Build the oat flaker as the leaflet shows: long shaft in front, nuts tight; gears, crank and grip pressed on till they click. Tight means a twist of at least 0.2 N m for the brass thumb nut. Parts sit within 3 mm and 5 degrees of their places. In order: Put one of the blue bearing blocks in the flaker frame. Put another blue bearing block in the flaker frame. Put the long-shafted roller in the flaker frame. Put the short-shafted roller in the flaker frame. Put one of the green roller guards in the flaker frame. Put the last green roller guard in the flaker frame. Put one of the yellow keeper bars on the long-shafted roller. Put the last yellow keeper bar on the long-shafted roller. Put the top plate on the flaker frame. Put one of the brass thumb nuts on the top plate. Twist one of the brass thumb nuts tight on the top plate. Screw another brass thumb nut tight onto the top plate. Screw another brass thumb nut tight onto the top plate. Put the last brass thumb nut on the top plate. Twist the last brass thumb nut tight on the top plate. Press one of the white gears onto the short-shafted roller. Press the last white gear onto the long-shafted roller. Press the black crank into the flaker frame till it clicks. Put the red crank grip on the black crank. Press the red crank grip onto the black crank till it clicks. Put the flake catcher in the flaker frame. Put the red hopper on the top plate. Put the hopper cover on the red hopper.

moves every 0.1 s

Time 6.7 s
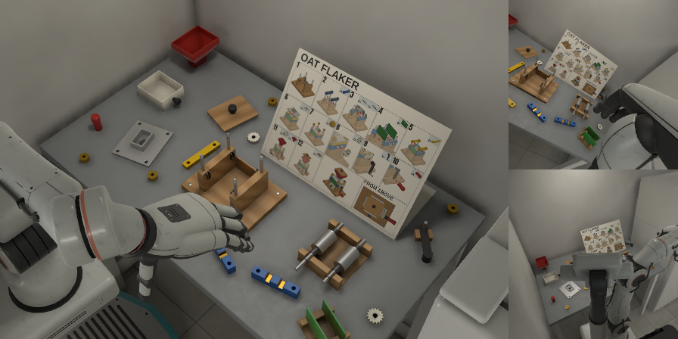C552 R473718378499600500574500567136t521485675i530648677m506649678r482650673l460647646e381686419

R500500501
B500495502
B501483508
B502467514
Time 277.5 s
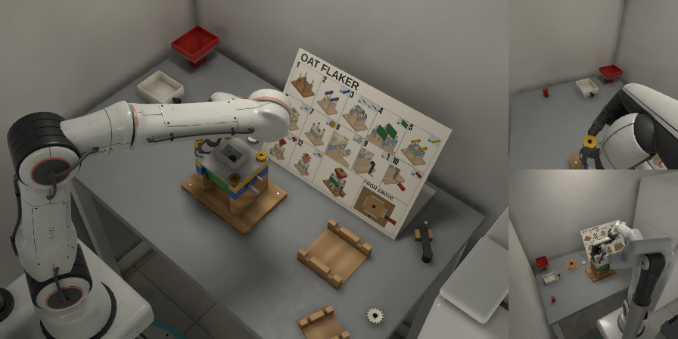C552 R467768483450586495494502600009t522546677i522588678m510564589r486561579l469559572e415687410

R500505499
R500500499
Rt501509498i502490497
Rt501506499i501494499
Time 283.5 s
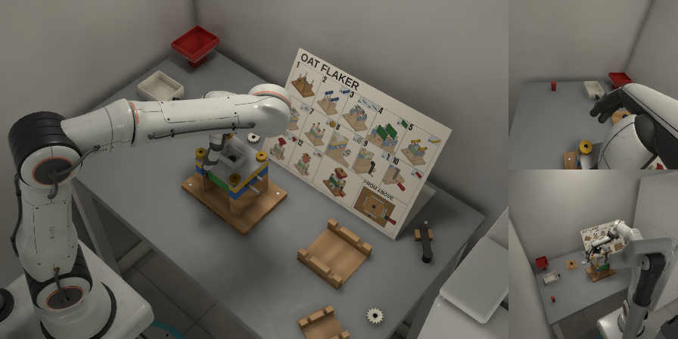C552 R468767483460592494477497597108t521505676i534635678m509633678r486557593l470556585e416687410

R496495500504485491500t500514500i500489500m500488500
R497495499504485491500t500511500i500488500m500488500
R496495499504486491500t500509500i500487500m500488500
R496496499504486491500t500508500i500488500m500488500
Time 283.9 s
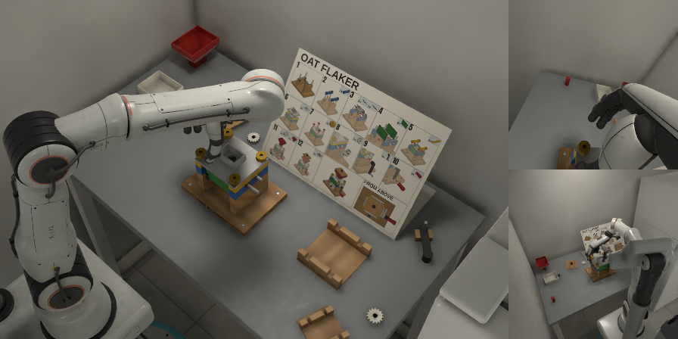C552 R468765483477597493453495588072t521523676i534617678m509615678r486557593l470556585e414687410

R496496499504485491500t500508500i500488500m500488500
R496496499505485491500t500508500i500488500m500488500
R496497499504486491500t500508500i500488500m500488500
R496498499504487492500t500508500i500489500m500495500
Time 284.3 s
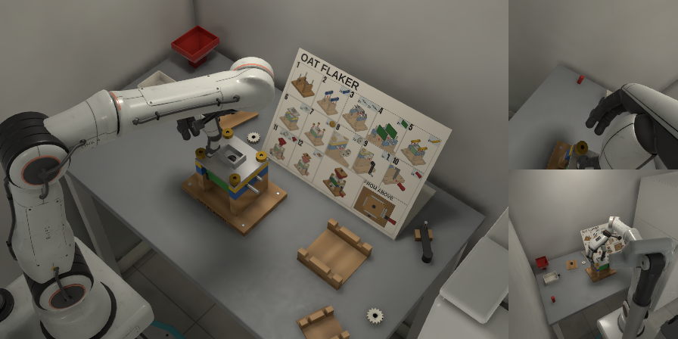C552 R467764483493600497434498575047t521533676i534601678m509600678r486557593l470556585e410686409

R498502499503490494500t500502500i500495500m500495500
R499505499502493496500t500502500i500496500m500497500
R499505499t500499500i500499500m500499500
R499501499500499500500t500504499i499497499m500499499r500500499l500500499
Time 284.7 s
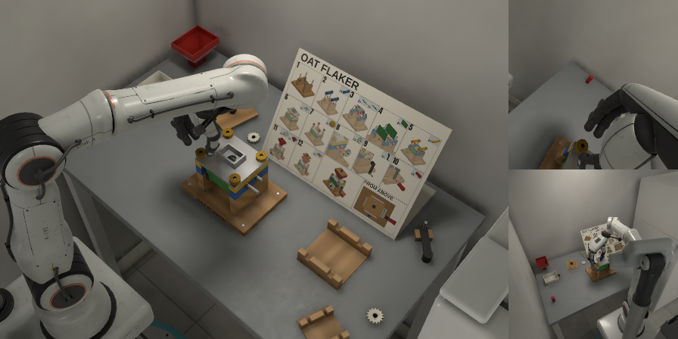C552 R467766483500600499426500567038t521536676i534595678m509595678r486557593l470556585e409686409

R500499499t500501500i500499500m500499500r500500501l500499500
Rt500502500i500499500m500499500r500501500l500499500
Rt500505499i500497499m500497499r500501498l500500498
Rt500501500i500501500m500500501r499500500l500501500
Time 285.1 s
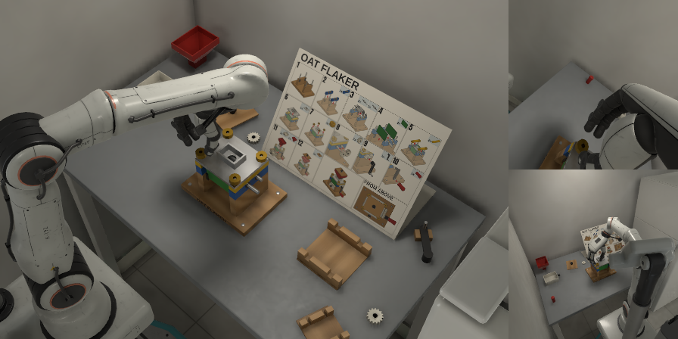C552 R467766483499600499426500567033t522539676i534593678m509594677r486558593l470555584e409686409

Rt500502500i500499500m500499500
Rt500505499i500498500m500497499r500500498l501501498
Rt500499501i500501501m500501500r500500501l501500501
hold
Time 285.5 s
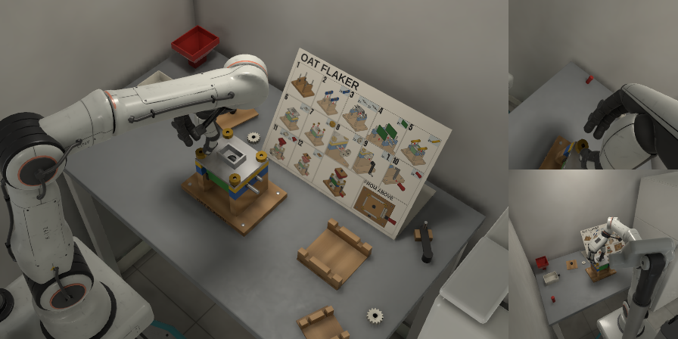C552 R467766482499600499426500567028t522543676i534592678m509592677r486557592l470556583e409686409

Rr500500502
R499501499i500501500
R499507499
R499514500
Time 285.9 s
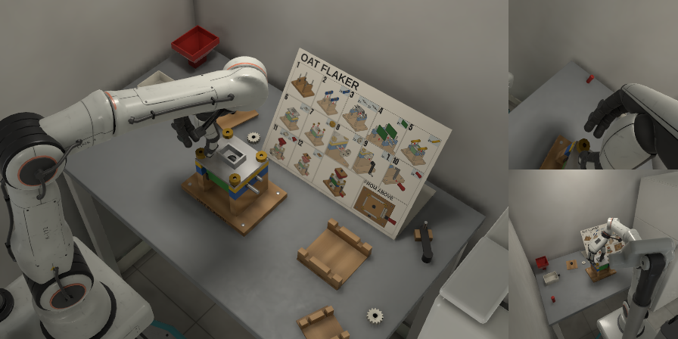C552 R467768482499600499426500567034t521539677i534594678m509594678r486557594l470556585e409686409

R499517500
R500515500
R500508499
R499502499
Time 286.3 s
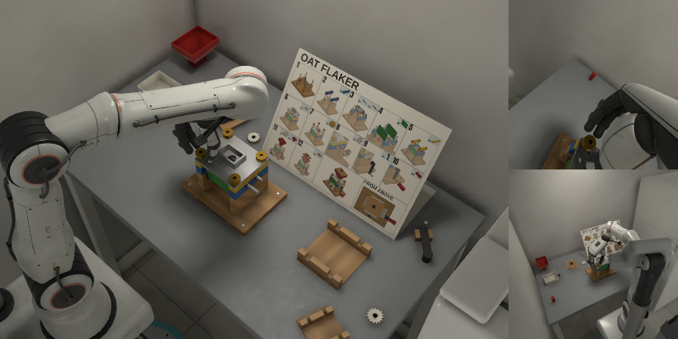C552 R466773483499600499426500567034t521539677i534594678m509594678r486557594l470556585e411686410

R499499499
hold
Rt500504500i500496500m500497500
Rt500505500i500495500m500495500
Rt500502500i500498500m500499500
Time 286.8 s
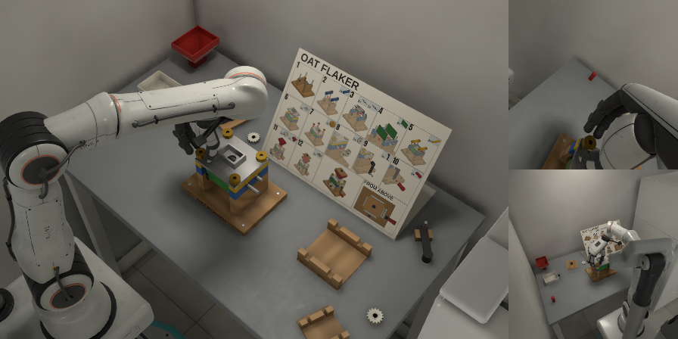C552 R466773483499600499426500567028t521542677i534591678m509592678r486557594l470556585e410686409

Rt500506498i500497499m500498499r500500498l500500499
Rt500502500i500499500m500498500r500500499l500499500
Ri500499500m500498500r500500501
Rt500501500r500500501
Rl501500500
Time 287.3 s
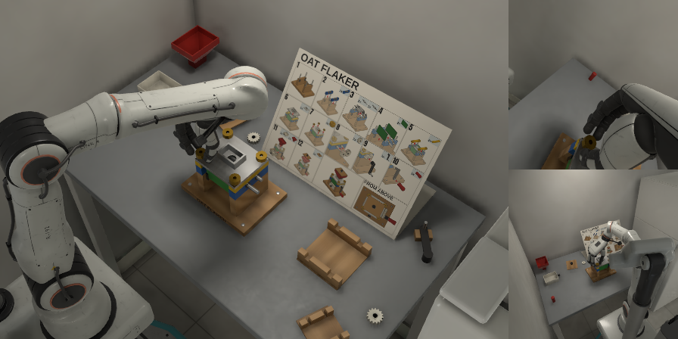C552 R466773483499600499426500567025t521543677i534589678m509589678r486557594l470555585e410686409

hold
R499500500t500502499
R497501502500500499500
R494501503
R487501500t500504499
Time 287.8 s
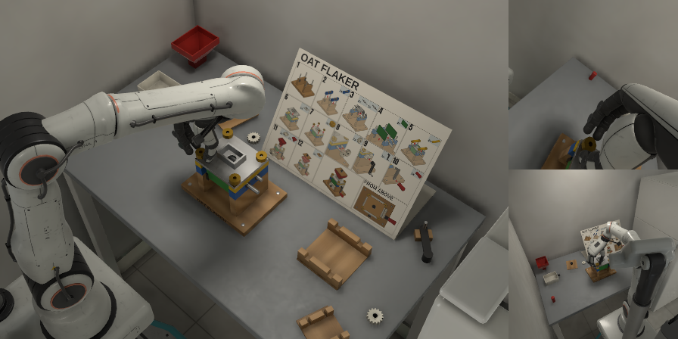C552 R465774483501600499426501567029t520539677i534589678m509589678r486557594l470555585e410686409

R484501496
R495500488t502510499
R511499484t501511498
R517499494
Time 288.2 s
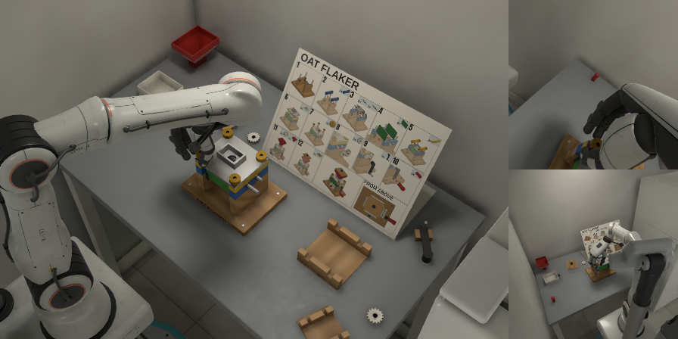C552 R465774479500600500426500567023t522547676i534589678m509593679r486557594l470555585e407686407

R516500506t500499500
R514501512t500497501m500494499
R511500512t500496501m500493498
R499500516i499496499
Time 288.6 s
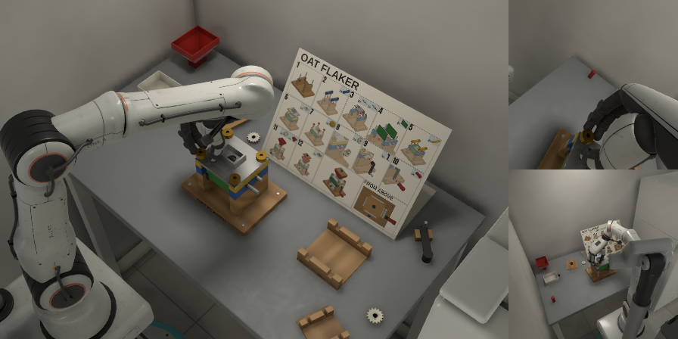C552 R470774484500600499426500567025t522544676i535594679m509588678r486557594l470555585e413687411

R487500517i499494498m500499500
R486499503m500501500
R490499488
R486499485501500500500t503505499i500501500m500501500
